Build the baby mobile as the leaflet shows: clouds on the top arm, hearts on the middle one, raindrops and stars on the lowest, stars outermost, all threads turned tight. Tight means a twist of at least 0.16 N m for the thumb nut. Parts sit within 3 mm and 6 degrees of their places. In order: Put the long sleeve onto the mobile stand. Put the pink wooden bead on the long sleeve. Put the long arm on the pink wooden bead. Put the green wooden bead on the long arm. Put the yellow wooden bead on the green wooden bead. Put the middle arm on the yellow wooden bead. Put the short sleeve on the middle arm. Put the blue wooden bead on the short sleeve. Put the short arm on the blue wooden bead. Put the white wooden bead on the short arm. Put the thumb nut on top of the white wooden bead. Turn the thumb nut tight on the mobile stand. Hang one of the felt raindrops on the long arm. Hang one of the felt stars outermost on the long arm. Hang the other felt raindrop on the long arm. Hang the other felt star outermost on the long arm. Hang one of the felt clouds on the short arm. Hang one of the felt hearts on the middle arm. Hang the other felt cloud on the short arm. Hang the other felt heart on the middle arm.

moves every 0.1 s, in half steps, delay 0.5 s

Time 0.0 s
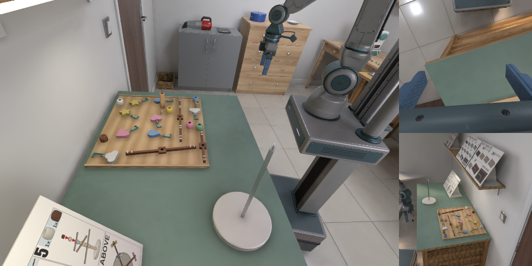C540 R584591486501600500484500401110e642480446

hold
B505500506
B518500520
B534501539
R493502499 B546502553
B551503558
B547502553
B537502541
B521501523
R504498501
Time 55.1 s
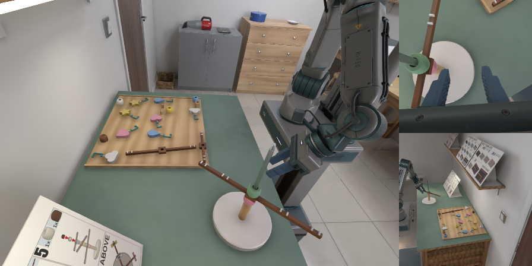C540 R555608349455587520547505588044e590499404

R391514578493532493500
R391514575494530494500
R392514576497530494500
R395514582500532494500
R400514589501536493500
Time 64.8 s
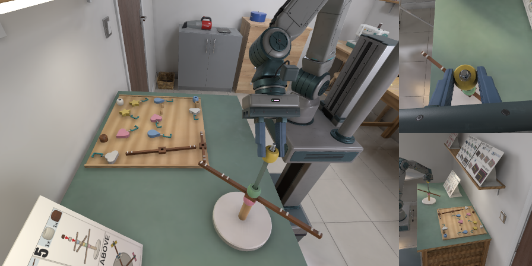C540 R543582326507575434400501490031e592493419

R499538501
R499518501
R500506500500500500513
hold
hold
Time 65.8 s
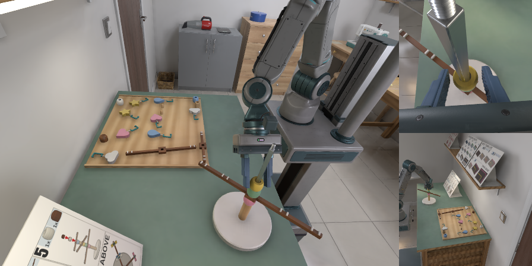C540 R543605326506576435400500490044e580499413

R490454538501502499500
R482450552504508499500
R459468564508522497500
R436490572514536494500
R415508582517550494500
R404516593518558496497
R401526599516562499500
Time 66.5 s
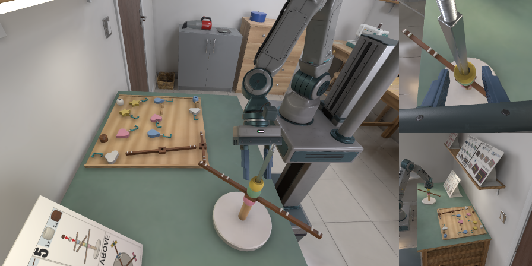C540 R541598332506576435400500492044e586495418

R398536599513564501500
R400544597507566504500
R404550596503566506500
R408558592500564508500
R414560583497560511500
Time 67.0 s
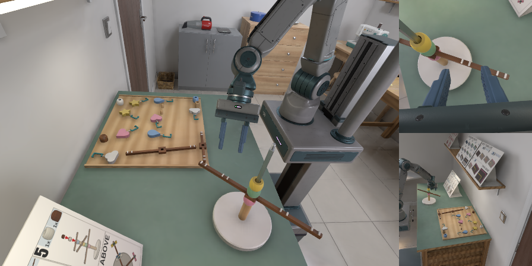C540 R524597351488583446404503527041e589493421

R435554568497546511500
R458540551497532508500
R467530538497524508500e443526562
R469528528496522507500
R469528528496522507500
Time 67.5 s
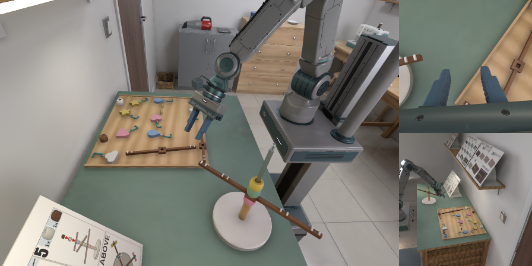C540 R496610379456584468439498579041e577498421

R465542532494522508500
R460568534493524510500
R463578528493522507500
R476564516496512504500
R490538504
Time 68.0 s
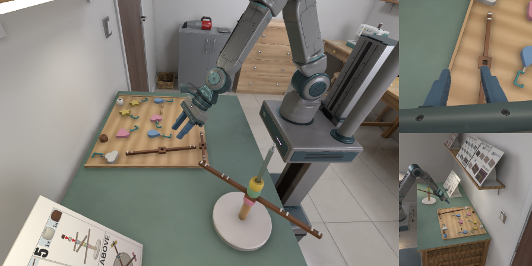C540 R486620389444580479462497592041e565504433

hold
hold
hold
hold
R494512500
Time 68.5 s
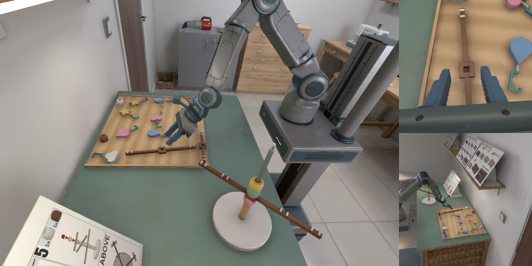C540 R477636397436575486479500598041e547520444

R487524496
R479538493
R476544493
R479536496
R486524497
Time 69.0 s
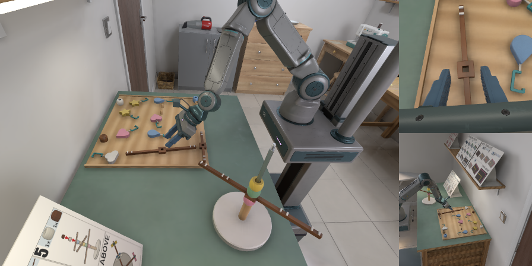C540 R477637397435575486479500598041e546521444

R493510499
hold
hold
R501500501500498500460
hold
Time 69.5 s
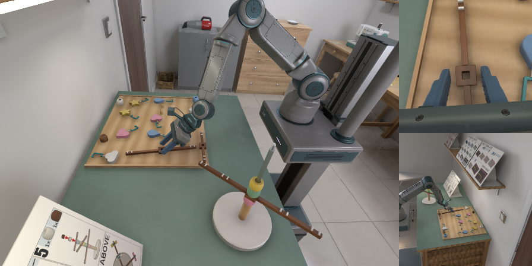C540 R472646395436575486479500598041e540529443

hold
hold
hold
hold
R500482500
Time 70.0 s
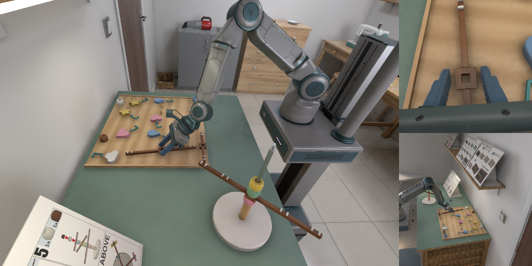C540 R471647395436575486479500598029e539530444

R503460497
R511430489500498500500
R521406479501494499500
R544398459503486497500
R564402439501480496500
R574408429501478496500
R574416429501478496500
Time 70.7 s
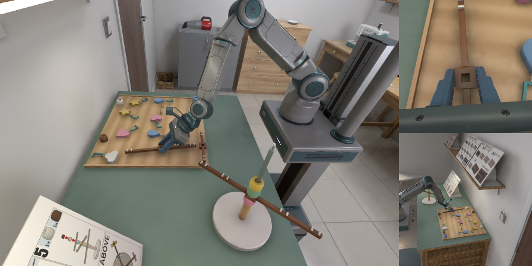C540 R472642395436575485478500598029e543523442

R557438443500482497500e579454458
R535460465499488499500e552472470
R524474476500490500500e540482477
R524476479501492499500e538484476
R525474477501492499500e542486475
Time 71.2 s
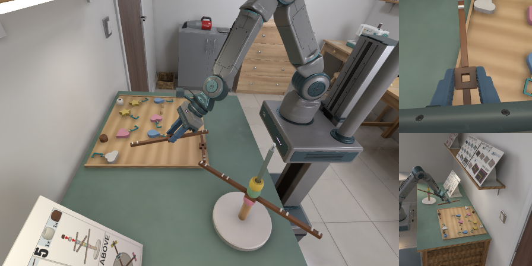C540 R486616381440577477464500593029e567502431

R524472476500492500500
R528468472500490500500e524488513
R537458463500488500500e516486538
R544452459500486500500e514486545
R551446455500484500500e520488540
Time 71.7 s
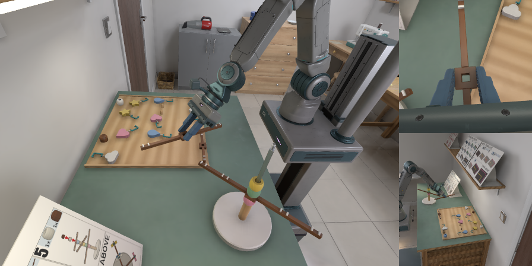C540 R495606372444578471454500589029e580497424

R561436442499480499500e527486535
R572422431499476499500e534486531
R579416424499474501500e537488525
R581414422499474501500e533490521
R579416424499474501500e516494524
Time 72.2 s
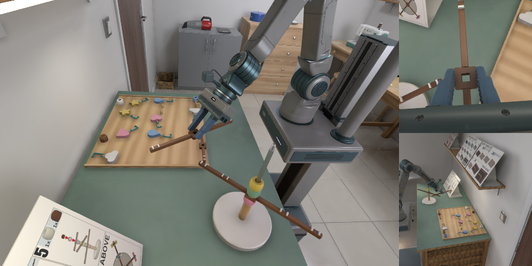C540 R504596363447578466445499583029e585493431

R578424425497476503500e491502525
R575448428496480501500e486504508
R569476431496486501500e494502486
R554498446
R534510469
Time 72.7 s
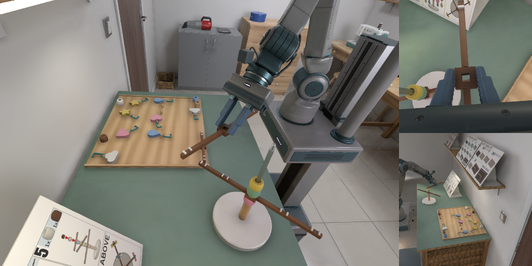C540 R524574344456577454428500569029e594490438

R514508489500498500500
R503504497
hold
hold
hold
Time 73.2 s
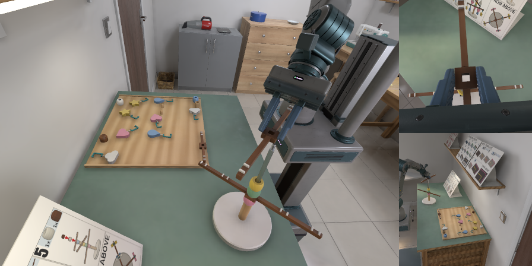C540 R540565328460575447420500560029e593491436

R500504500
R500508500499500501500
R500510500
R500510500
R499510501
R500510500
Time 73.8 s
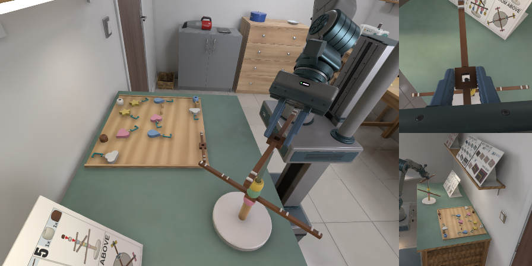C540 R542566326461575447419500559029e593491435

R501510501
R501510501
R500510500
R500508500
R500500500
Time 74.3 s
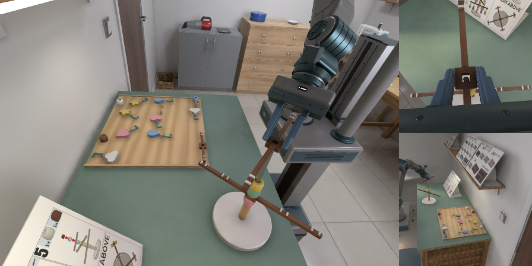C540 R542569326460575446419500559029e593491434

hold
hold
hold
hold
hold
